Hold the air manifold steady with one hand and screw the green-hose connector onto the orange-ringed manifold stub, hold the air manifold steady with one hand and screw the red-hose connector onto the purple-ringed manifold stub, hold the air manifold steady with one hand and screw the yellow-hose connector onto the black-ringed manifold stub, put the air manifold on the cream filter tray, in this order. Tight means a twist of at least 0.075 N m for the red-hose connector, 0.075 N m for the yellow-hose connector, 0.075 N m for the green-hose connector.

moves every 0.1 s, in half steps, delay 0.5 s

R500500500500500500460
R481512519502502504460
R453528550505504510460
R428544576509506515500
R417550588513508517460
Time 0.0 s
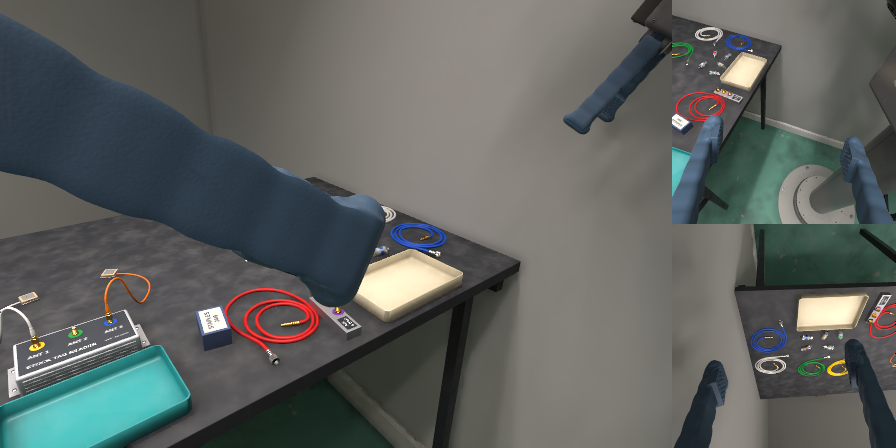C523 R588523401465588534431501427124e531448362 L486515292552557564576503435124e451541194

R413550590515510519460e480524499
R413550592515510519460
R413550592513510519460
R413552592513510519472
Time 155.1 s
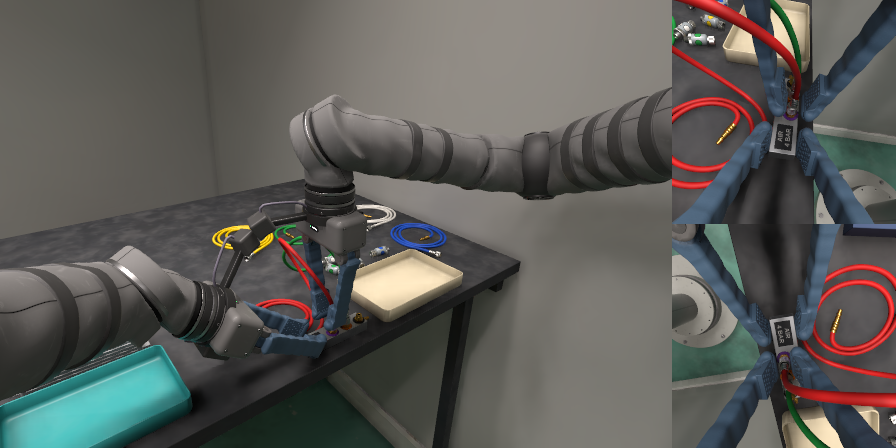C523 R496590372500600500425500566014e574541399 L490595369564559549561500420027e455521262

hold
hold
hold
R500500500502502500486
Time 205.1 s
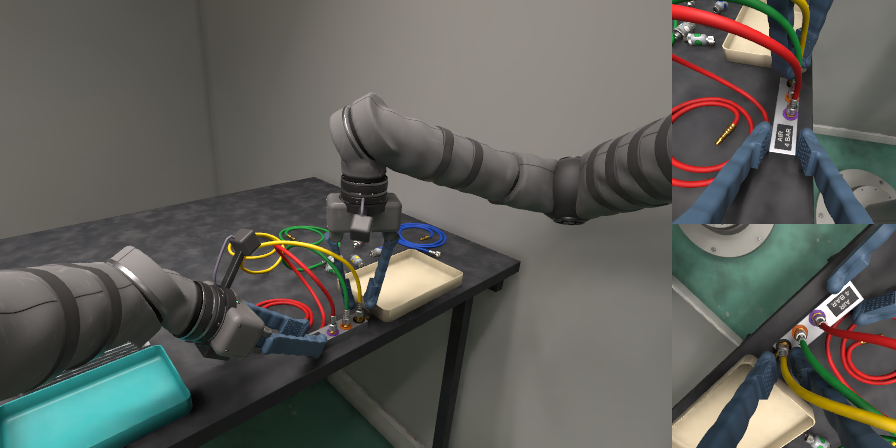C523 R508590383500600500400500492014e586548397 L490595369564559549561500420027e455522262

R508500498500622500500e513470517
R508498496500634500500e509468519
R508498496500636500500e509466519
R506498494500636500500e507468516
R504500494500636502500e505470514
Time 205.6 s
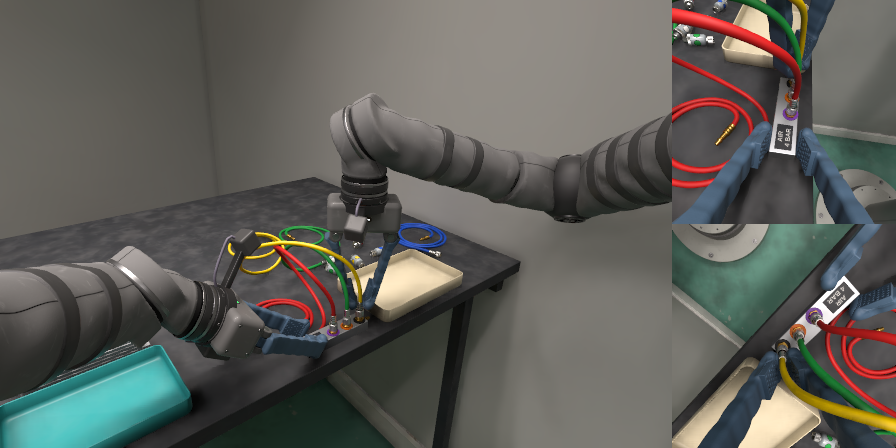C523 R508590383500600500401500515006e588546398 L490595369564559549560501420027e455522262

R502498492500636502500e503472514
R500498492500636502500e501472512
R500498494500628500500e497476510
R500498496500590500500
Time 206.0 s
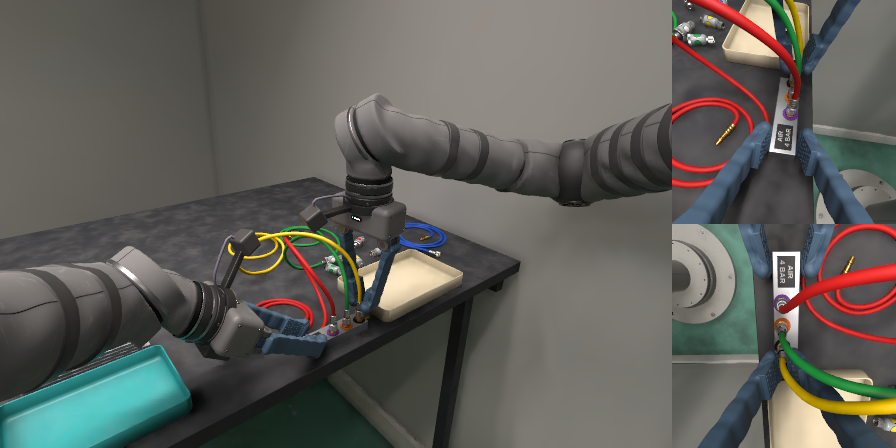C523 R509590382500600500443500582006e589541401 L490595369564558549561500421027e455522262

R500498500500546500500
R500498502
hold
hold
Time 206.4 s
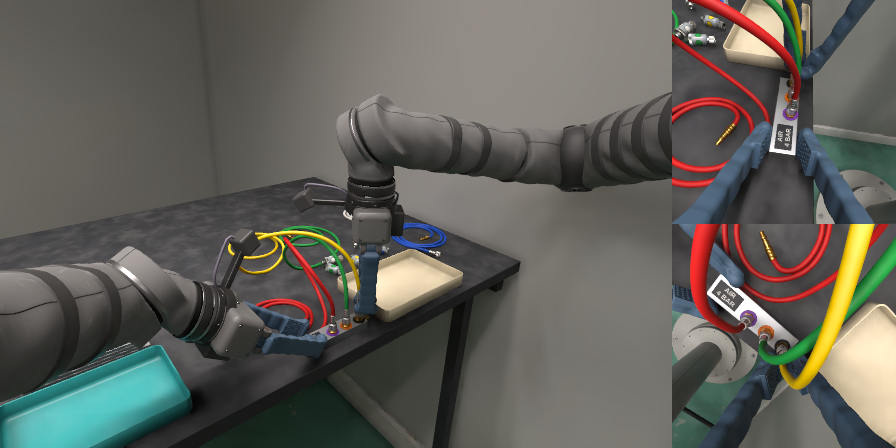C523 R510590380500600500520500598006e589536403 L490595370564558550561500421027e455522262

R500498502500500500510
R500498504500492500508
R502498506500454500500
R502498508500410500500
